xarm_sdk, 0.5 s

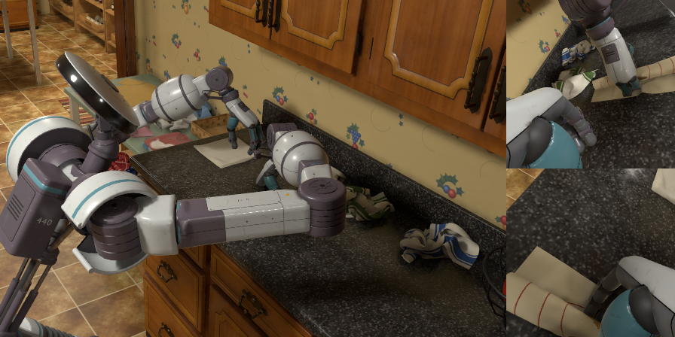R 687 -72 940, -6 -53 -85, 12 84 -53, 32, tips 21 31 153, 30 83 154, 6 83 154. L 750 192 1037, 0 0 -100, -42 91 0, 45, tips 21 -26 153, 30 -91 155, 6 -91 154. Base. Camera -399 -1274 1957, 56 68 -47, 79 -61 6
right.set_servo_cartesian([686.5, -72.2, 940.2, -147.9, 0.8, 172.2])
right.set_gripper_position(228)
right.move_thumb(21.3, 30.8, 153.1)
right.move_index(29.8, 83.1, 153.8)
right.move_middle(5.9, 83.3, 154.0)
left.set_servo_cartesian([750.4, 192.4, 1036.9, 179.9, -0.2, -155.0])
left.set_gripper_position(320)
left.move_thumb(20.9, -25.6, 152.8)
left.move_index(29.6, -90.7, 154.7)
left.move_middle(5.8, -91.0, 154.5)
base.move(0.0, 0.0, 0.0)

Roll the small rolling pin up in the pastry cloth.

right.set_servo_cartesian([685.8, -72.7, 937.4, -147.0, 0.4, 172.4])
right.set_gripper_position(279)
right.move_thumb(21.6, 30.9, 153.1)
right.move_index(29.8, 93.5, 155.9)
right.move_middle(5.8, 87.8, 154.9)
left.set_servo_cartesian([750.9, 192.1, 1036.4, 179.9, -0.2, -155.0])
left.set_gripper_position(322)
left.move_thumb(21.1, -25.4, 152.8)
left.move_index(29.5, -90.8, 154.7)
left.move_middle(5.8, -91.1, 154.4)
base.move(0.0, -0.1, 0.0)
